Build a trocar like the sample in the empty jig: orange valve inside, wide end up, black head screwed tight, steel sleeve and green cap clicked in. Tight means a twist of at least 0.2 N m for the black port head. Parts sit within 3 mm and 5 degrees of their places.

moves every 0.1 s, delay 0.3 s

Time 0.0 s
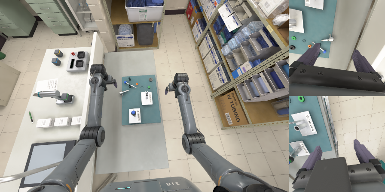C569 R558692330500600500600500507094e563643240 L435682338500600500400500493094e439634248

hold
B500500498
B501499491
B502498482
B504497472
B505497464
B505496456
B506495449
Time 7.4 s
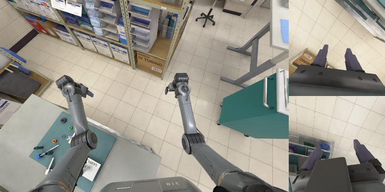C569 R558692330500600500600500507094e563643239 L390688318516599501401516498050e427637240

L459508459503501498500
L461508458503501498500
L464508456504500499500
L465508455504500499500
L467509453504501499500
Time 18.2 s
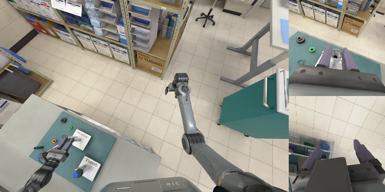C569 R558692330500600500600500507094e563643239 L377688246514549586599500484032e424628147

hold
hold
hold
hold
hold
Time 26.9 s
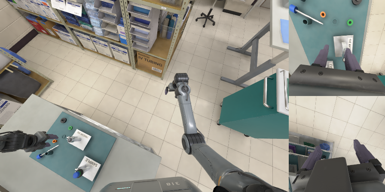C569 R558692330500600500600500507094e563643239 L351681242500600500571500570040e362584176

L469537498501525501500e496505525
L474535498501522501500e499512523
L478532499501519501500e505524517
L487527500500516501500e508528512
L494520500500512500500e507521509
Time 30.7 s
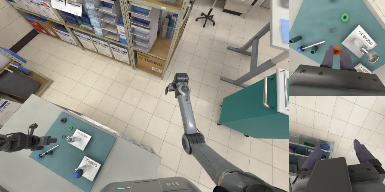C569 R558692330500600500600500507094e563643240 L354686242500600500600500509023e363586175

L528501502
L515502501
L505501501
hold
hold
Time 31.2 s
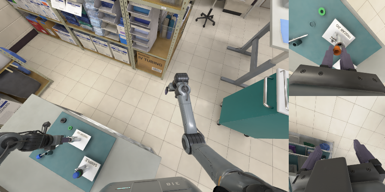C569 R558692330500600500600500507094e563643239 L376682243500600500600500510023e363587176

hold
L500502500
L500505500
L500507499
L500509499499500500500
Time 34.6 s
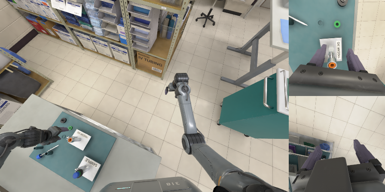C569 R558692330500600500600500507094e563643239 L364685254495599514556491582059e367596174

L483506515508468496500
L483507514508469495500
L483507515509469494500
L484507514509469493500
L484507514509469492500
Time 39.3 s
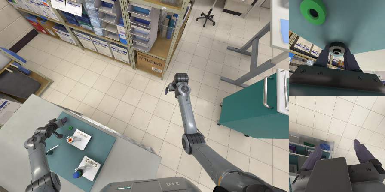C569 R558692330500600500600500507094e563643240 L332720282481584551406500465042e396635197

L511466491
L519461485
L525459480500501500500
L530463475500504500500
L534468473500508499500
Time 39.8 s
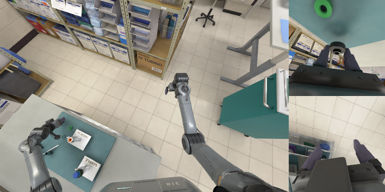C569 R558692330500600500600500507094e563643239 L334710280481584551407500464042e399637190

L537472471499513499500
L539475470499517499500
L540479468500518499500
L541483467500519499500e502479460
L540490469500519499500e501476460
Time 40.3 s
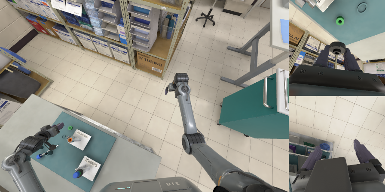C569 R558692330500600500600500507094e563643240 L353688265488584552402499479042e407635167

L535495472501517499500e501474463
L527500480501512499500e502480473
L516503488501508500500
L507503495
hold
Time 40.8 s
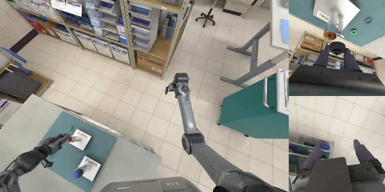C569 R558692330500600500600500507094e563643240 L374682248506584553401500511042e409623148

hold
L500500500
hold
L500502500
L500504500499500500500
L501506500
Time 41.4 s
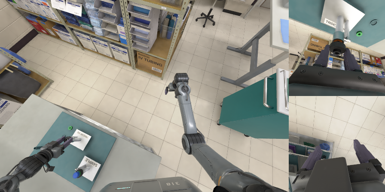C569 R558692330500600500600500507094e563643239 L377683246508584554401500516042e411623146

L500507500
L500508500
L500507500
L500505500
L500503500
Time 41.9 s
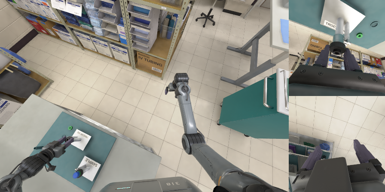C569 R558692330500600500600500507094e563643239 L377686246508584553401500516042e411623147

L500502500499500500500
hold
hold
L500502500500500500513
hold
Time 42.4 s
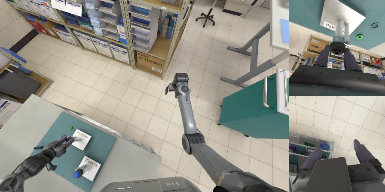C569 R558692330500600500600500507094e563643239 L377687245509584553401500516042e411624147

hold
hold
hold
hold
hold
L500500500
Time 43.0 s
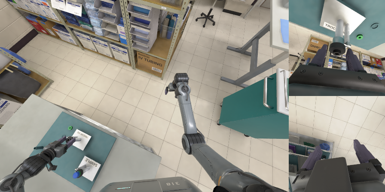C569 R558692330500600500600500507094e563643239 L377688245508584553401500516055e411624147

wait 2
L500495500
L500491500499498500503
L500487500496493497500
L500486500493488494500
L499489500490482492500e474487503
L499493499488477490500e463478504
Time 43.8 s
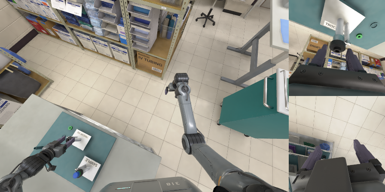C569 R558692330500600500600500507094e563643240 L377684245508586551401502511058e410623147

L499496499486474490500e455471507
L500497499486473491500e455471513
L500496499486472492500e456469518
L500497498486471494500e456466522
L499497498487471495500e459466527
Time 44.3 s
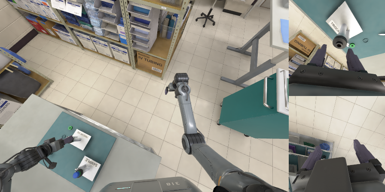C569 R558692330500600500600500507094e563643240 L377680245505594534405515471058e395614150

L500497498487471496500e465471530
L500497498488472498500e468469534
L500497498489474499500
L500498498492480499500
L501499499495487500500e491490516
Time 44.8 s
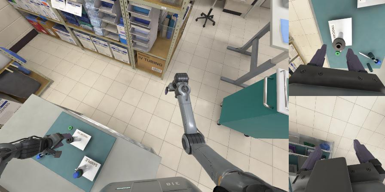C569 R558692330500600500600500507094e563643239 L376678244500600509440508420058e369593167

L500500499497494500500
hold
hold
hold
L501504500
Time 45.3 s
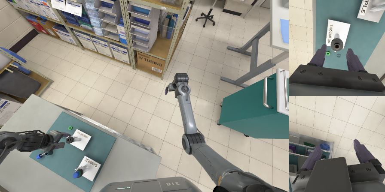C569 R558692330500600500600500507094e563643239 L376678243500600500459500409058e364589175

L501508500
L500513500
L500518501
L500518501
L500515500
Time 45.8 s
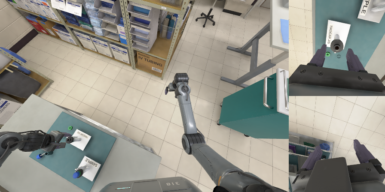C569 R558692330500600500600500507094e563643239 L377681243500600500459500409058e364589175

L500511500
L500507500
hold
hold
L500500500500500500460
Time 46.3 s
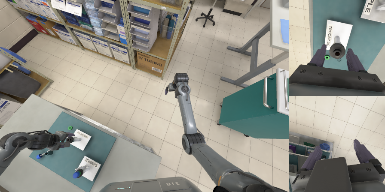C569 R558692330500600500600500507094e563643239 L377689243500600500459500409058e364591177

L500500500500500500460
L500500500500500500460
L500500500500500500460
L501500501500500500460
L501500501500500500490
L501500501500500500490
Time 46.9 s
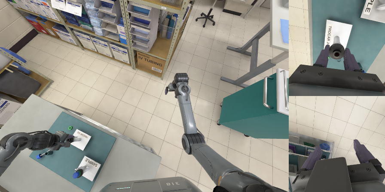C569 R558692330500600500600500507094e563643240 L376689243500600500459500409041e364591177

L500500501500500500490
hold
hold
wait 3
L501500501500512500500
L501500501500527500500
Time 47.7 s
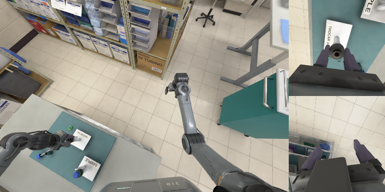C569 R558692330500600500600500507094e563643240 L376689243500600500459500409041e364591177

L501500501500539500500
L500500501500548500500
L500500501500553500500
L500500501500554500500e497493503
L501500501500553500500e499498501
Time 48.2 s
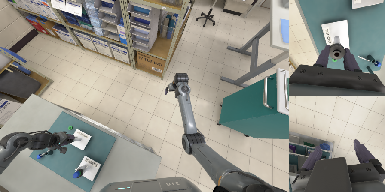C569 R558692330500600500600500507094e563643240 L376689243500600500417500444041e363587179

L501500501500552500500e501503499
L500499501500553500500
L500499501500553500500e500500500
L500499501500553500500
L500499501500553500500e501503499
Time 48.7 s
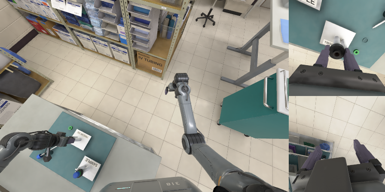C569 R558692330500600500600500507094e563643240 L376689243500600500409500542041e362585180

L500499501500553500500
L500499501500552500500e499498500
L500499501500553500500e500500499
L500499501500553500500e501503498
L500499501500553500500e500500499
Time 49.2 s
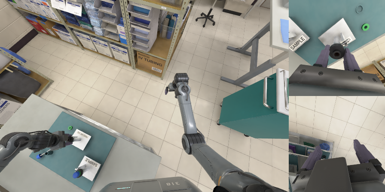C569 R558692330500600500600500507094e563643240 L376689243500600500487500599041e362586180

L500499501500552500500e498496501
L500499501500553500500e499498500
L500499501500553500500e500500499
L500499501500552500500e501502498
L500499501500552500500
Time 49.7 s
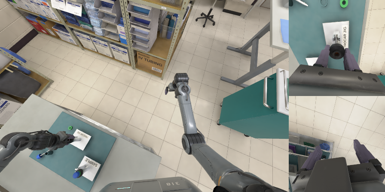C569 R558692330500600500600500507094e563643240 L376689243500600500578500563041e362585180

L500499501500553500500e500500499
L500498501500553500500
L501498501500553500500e501503498
L501498501500553500500
L501498501500553500500
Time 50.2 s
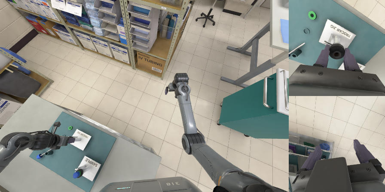C569 R558693330500600500600500507094e563643240 L376690243500600500595500468041e361585181

L500498501500551499500
L501498501500542499500
L501498501500531500500
L501498501500518500500
hold
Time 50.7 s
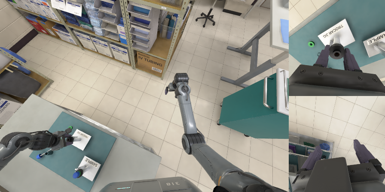C569 R558692330500600500600500507094e563643240 L376689243500600500529500404041e360581183

hold
L501498501500500500512
hold
hold
hold
hold
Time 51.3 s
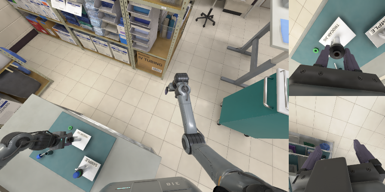C569 R558692330500600500600500507094e563643240 L376689243499600500513500401041e360580183

hold
L499501498500497500500
L499500499500487500500
L500500500500475500500
L500500500500463500500
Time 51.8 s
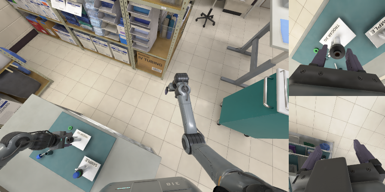C569 R558692330500600500600500507094e563643239 L377689244500600500514500401053e360581183

L500500500500453499500
L500500500500449500500
L500500500500449500500
L500500500500449500500
L500500500500449500500
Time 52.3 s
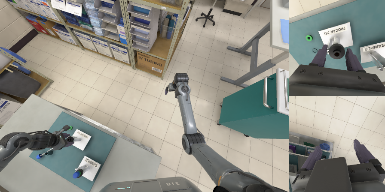C569 R558692330500600500600500507094e563643240 L377689243500600500577500437053e362586179

L500500500500449500500
L500500500500449500500e501502499
L500500500500448500500
L500500500500448500500e499498501
L501500500500448500500
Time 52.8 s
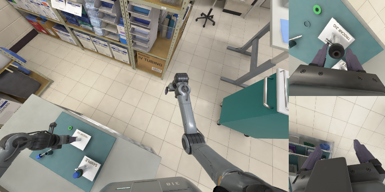C569 R558692330500600500600500507094e563643240 L377689243500600500595500530053e365592176

L499499500500449500500e500499501
L500500500500449500500e499498502
L500500500500449500500e498497502
L500500500500449500500e499499501
L500500500500449500500e501502500
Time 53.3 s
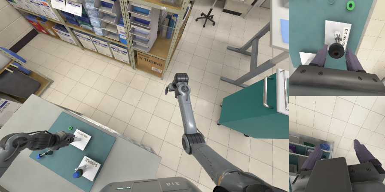C569 R558692330500600500600500507094e563643239 L376689243500600500527500596053e365592176

L500500500500448500500e500499501
L500500500500448500500
L500500500500449500500e499499501
L501500500500449499500e499499501
L499500500500449500500e500500500
